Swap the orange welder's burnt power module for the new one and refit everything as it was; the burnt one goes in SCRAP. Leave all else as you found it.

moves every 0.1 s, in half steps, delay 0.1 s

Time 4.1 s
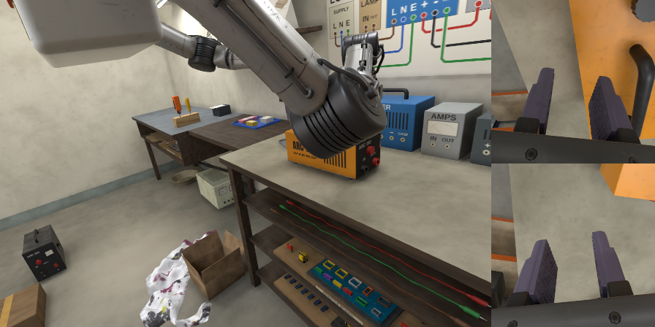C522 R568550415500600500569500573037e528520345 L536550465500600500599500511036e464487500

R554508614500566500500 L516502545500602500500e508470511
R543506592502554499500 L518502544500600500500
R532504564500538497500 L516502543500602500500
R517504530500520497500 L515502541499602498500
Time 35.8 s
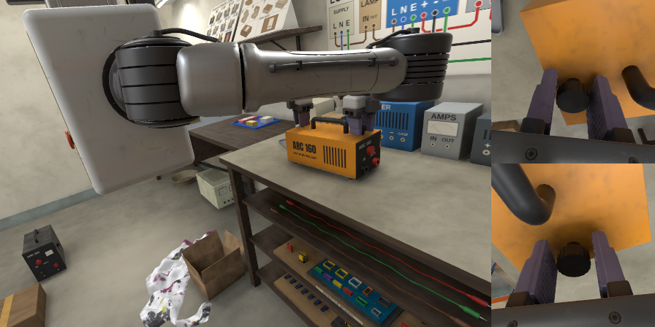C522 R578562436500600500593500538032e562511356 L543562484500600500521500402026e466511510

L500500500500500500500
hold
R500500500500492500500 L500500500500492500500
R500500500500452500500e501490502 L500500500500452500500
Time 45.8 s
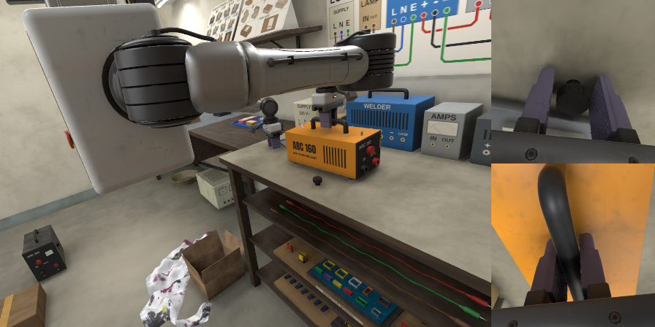C522 R560559460500600499419499441015e555508379 L518595529500600500472500596036e439529521

R501424502e503456500 L501488502
R501408502e502448499 L501476502e498496504
R501402502e500446500 L501466502e495486506
R501404502e498450501 L503460498500502500506e496476508
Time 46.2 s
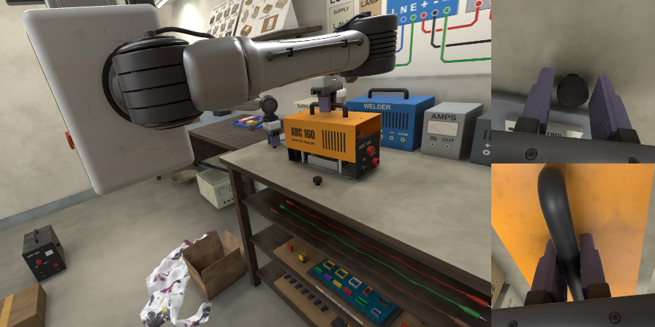C522 R560542460500600499419499441015e555498379 L518591529500600500471500596036e438527522

R501408502e497452502 L511444485500508500500e505474506
R505410496e496452498 L520432470500516500500e512472503
R524422472502512499500e507460475 L536430444500528500500
R549440444502526499500e518470447 L549434422500540500500
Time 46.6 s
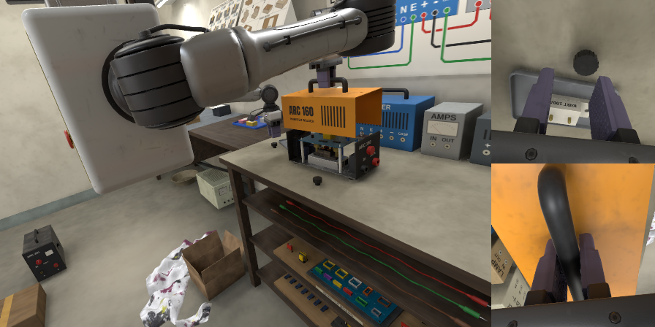C522 R562524458500600500417500444015e555489377 L522577522501600500483500599042e441522522

R568466417500536500500e526484424 L555438410500544500500
R578486403500540500500e529496414 L558438410500546500500
R580498399500544500500e526504411 L556438411500546500500
R581496401500544500500e519502411 L556440411500546500500
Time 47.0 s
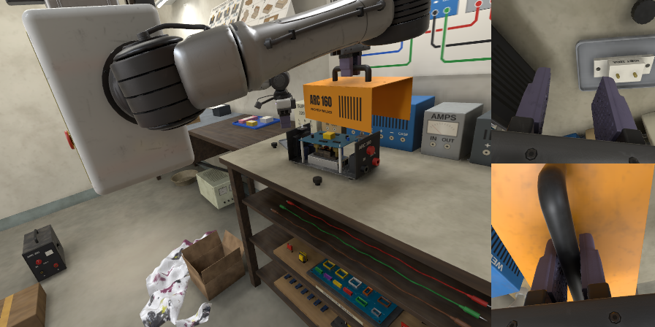C522 R575521441500600500406500466015e560487365 L532566506501600500512500599042e450518519

R581496401500544500500e514500418 L559458407500548500500
R583496400500542500500e510502423 L562476402500550500500
R581496398500542500500e507502428 L563492397500552500500
R581498398500544500500e504502435 L563500397500552500500
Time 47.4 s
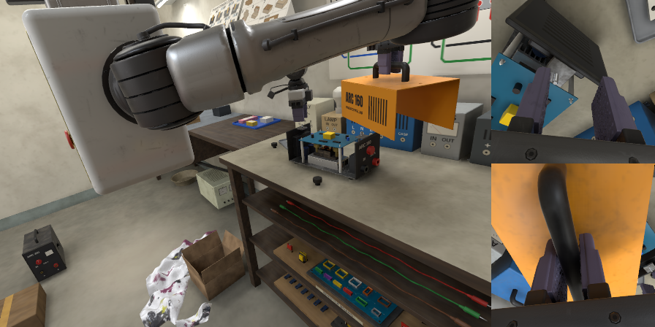C522 R594521417500600500400500501015e563488343 L546558483500600500551500586042e468513507

R579504402499544498500e501506440 L563504399500550500500
R573518410499540498500e501510450 L560502406500548500500
R549554439500528500500e501524464 L547502426500538500500
R525588469e502540476 L531502448500526500500
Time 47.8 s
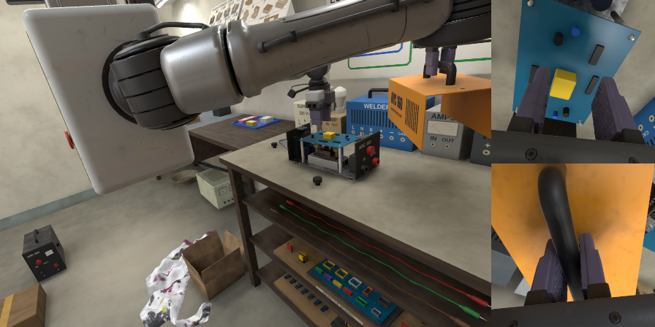C522 R609526399500600500404500529015e564491332 L558559463500600500577500564042e482513493

R507592492498502501500e501544487 L515500477500514500500
R498576501500500500500e502536496 L505500494
R500564503e500528497
R500562500e501528502
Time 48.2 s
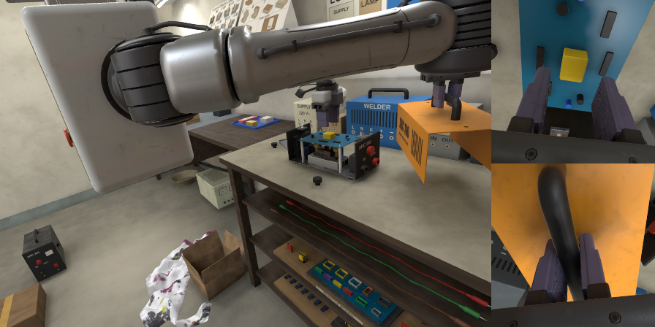C522 R609545398500600500405500531015e564500330 L560559460500600500581500559042e484512489

R502562499e501528504
R501562502e500530503
R501554502e500524503
R500546500e500518503
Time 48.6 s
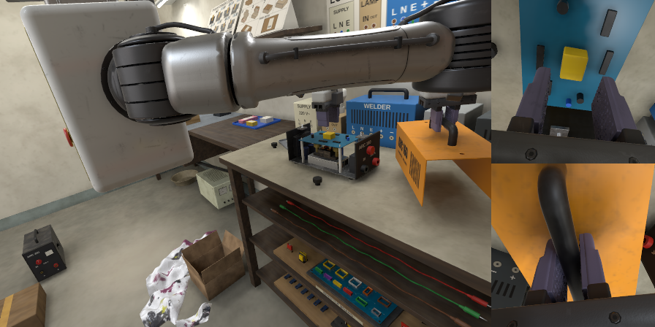C522 R609559398500600500405500531015e564506331 L560559460500600500580500559042e484513490

R502528499
R503520500
R503508500
R500500500
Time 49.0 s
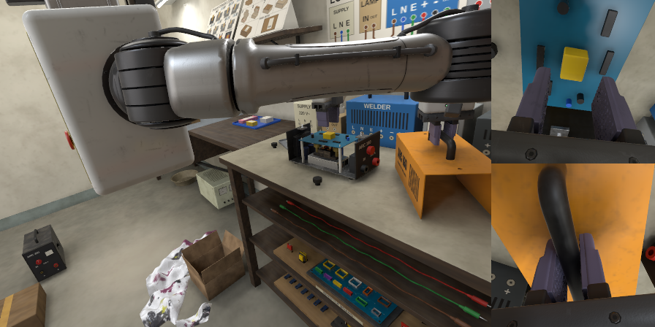C522 R610564398500600500405500530015e564508331 L560559460500600500580500559042e484512490

hold
hold
R500502500500500500525 L501518502
L503534500
L502540499
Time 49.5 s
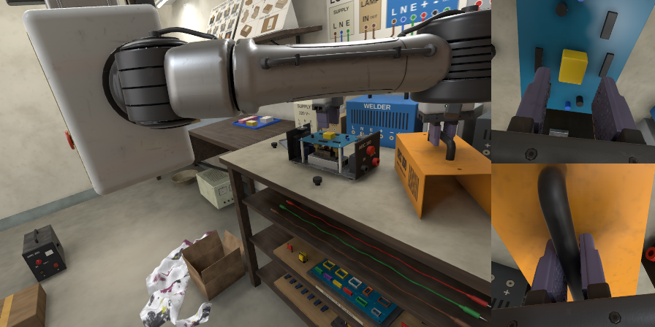C522 R610564398500600500405500530015e564508331 L560562460500600500580500559042e484514489

L500536500502500499500
L500534500
R500500500 L500528500500500500460
L500516500500500500460
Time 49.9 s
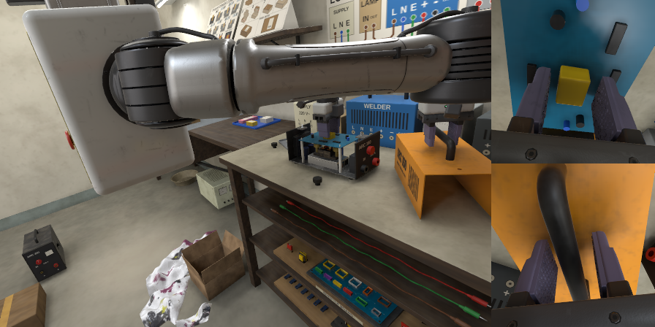C522 R610564398500600500405500530040e564508331 L560570460500600500580500560042e484518488

L500504500500500500460
hold
hold
L500500500500500500465
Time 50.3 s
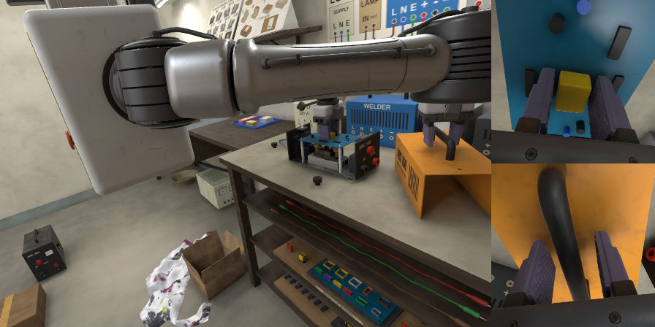C522 R610564398500600500405500530040e564508331 L560570460500600500580500560031e484519488

hold
hold
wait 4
R500482500 L500482500
R500464500 L497462502
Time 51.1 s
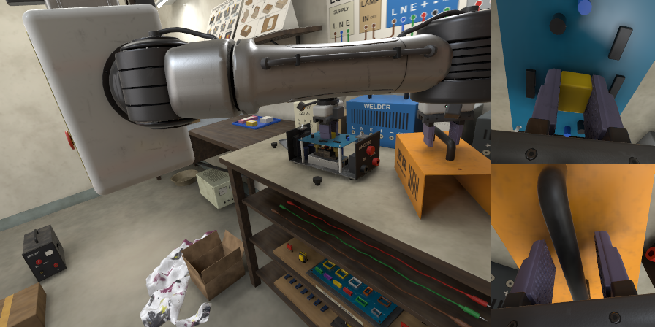C522 R609563398500600500405500530040e564508331 L560569460500600500580500560025e484518488

R501452502 L485438513
R499450506500502500518 L467430529
R486454525500506500500 L436448555e447470573
R468464551500512500500 L408476575
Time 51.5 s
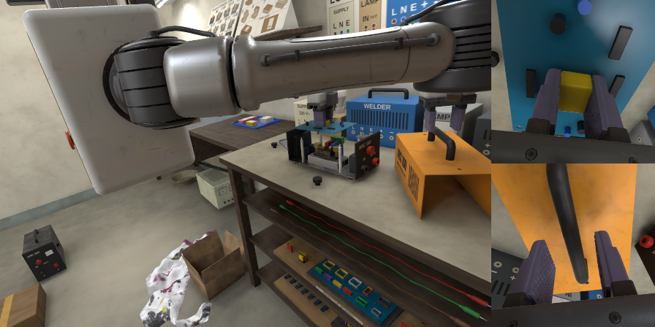C522 R609554399500600500405500532040e564505331 L556557464500600500580499559025e481514494

R450488581500520500500 L395494587
R440512601500526500500e501504569 L395500587
R436524609500528500500e499506583 L394500585500502500500
R436524609500530500500e494508586 L396500584
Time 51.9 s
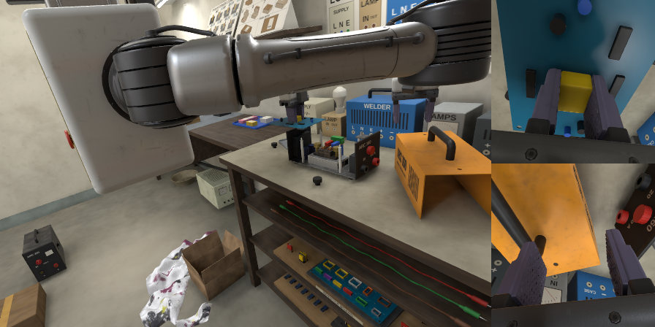C522 R597553419500600500412500548058e564503345 L531556484501600500581499559025e457512516

R436524609500530500500e488516588 L396510584
R436526609500528500500e482516590 L404524578
R436528609500528500500e475518595 L431566558
R437530606500528500500e469520597 L460606534
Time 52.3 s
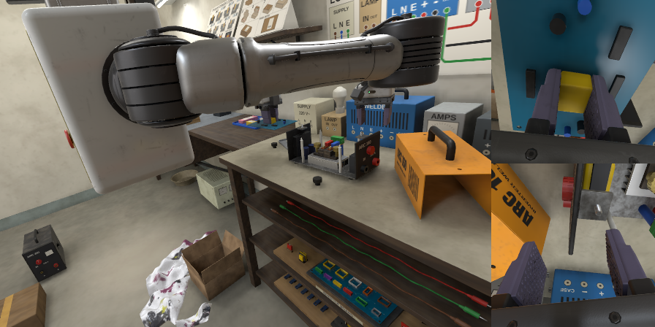C522 R585558440500600499423501564058e562506359 L514559498501600500581499559025e439513525

R440528604500528500500e462514597 L476628518
R443530599500526500500 L481626514
R452524580502520499500 L487602512
R465516558502514499500 L495576506
